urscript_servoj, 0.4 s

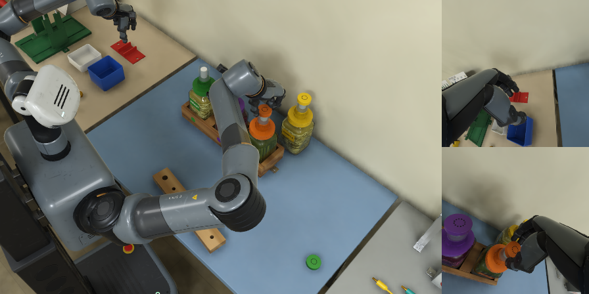R joints 112 68 -95 115 79 -66 73, 606 -101 246, 0 -1 -100, 100 1 0, 39, tips 16 17 124, 26 72 124, 6 74 125, -14 43 57. L joints 142 124 -120 120 -108 92 -118, 442 411 252, 1 0 -100, -71 -71 -1, 48, tips 17 -14 124, 26 -78 125, 6 -79 125, -13 -40 66. Torso joints 549. Base. Camera -1 -706 1207, 35 47 -81, 81 -58 1
servoj([1.9570, 1.1926, -1.6574, 2.0005, 1.3859, -1.1568, 1.2771]) # right
rq_move(152) # right
set_thumb([0.016, 0.017, 0.124]) # right
set_index([0.026, 0.072, 0.124]) # right
set_middle([0.006, 0.074, 0.125]) # right
set_ring([-0.014, 0.043, 0.057]) # right
servoj([2.4814, 2.1606, -2.0887, 2.0891, -1.8834, 1.6073, -2.0640]) # left
rq_move(128) # left
set_thumb([0.017, -0.014, 0.124]) # left
set_index([0.026, -0.078, 0.125]) # left
set_middle([0.006, -0.079, 0.125]) # left
set_ring([-0.013, -0.040, 0.066]) # left
set_torso([0.549])
set_base([0.000, 0.000, 0.0000])

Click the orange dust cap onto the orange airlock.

servoj([1.9661, 1.1822, -1.6375, 1.9592, 1.4178, -1.1737, 1.2399]) # right
rq_move(127) # right
set_thumb([0.017, 0.014, 0.124]) # right
set_index([0.026, 0.078, 0.124]) # right
set_middle([0.006, 0.079, 0.125]) # right
set_ring([-0.014, 0.041, 0.062]) # right
servoj([2.4813, 2.1597, -2.0892, 2.0883, -1.8832, 1.6068, -2.0640]) # left
rq_move(129) # left
set_thumb([0.017, -0.015, 0.124]) # left
set_base([0.000, 0.000, -0.0004])
